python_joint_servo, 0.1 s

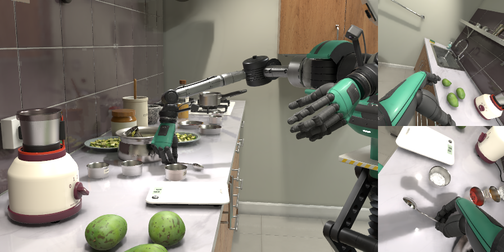R joints 94 95 -106 78 107 -66 -47, 331 -605 918, -36 -11 -93, 83 41 -37, 0, tips 15 40 125, 23 53 125, 6 53 125, -10 43 55, -22 42 51. L joints 52 30 -48 141 13 -100 134, 441 7 1176, 55 -71 -44, -74 -66 15, 96, tips 15 12 123, 21 -106 124, 4 -106 125, -13 -107 122, -28 -104 102. Torso joints 309. Camera 1128 585 1318, -58 -80 -19, -81 59 0
right.servo_j([1.633, 1.664, -1.848, 1.356, 1.873, -1.157, -0.829])
right.gripper.move(0.000)
right.move_thumb(0.015, 0.040, 0.125)
right.move_index(0.023, 0.053, 0.125)
right.move_middle(0.006, 0.053, 0.125)
right.move_ring(-0.010, 0.043, 0.055)
right.move_little(-0.022, 0.042, 0.051)
left.servo_j([0.905, 0.516, -0.838, 2.457, 0.229, -1.744, 2.336])
left.gripper.move(0.096)
left.move_thumb(0.015, 0.012, 0.123)
left.move_index(0.021, -0.106, 0.124)
left.move_middle(0.004, -0.106, 0.125)
left.move_ring(-0.013, -0.107, 0.122)
left.move_little(-0.028, -0.104, 0.102)
torso.move(0.309)

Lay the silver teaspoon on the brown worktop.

right.servo_j([1.635, 1.666, -1.842, 1.359, 1.869, -1.164, -0.826])
right.move_thumb(0.015, 0.038, 0.125)
right.move_index(0.023, 0.054, 0.125)
right.move_middle(0.006, 0.054, 0.125)
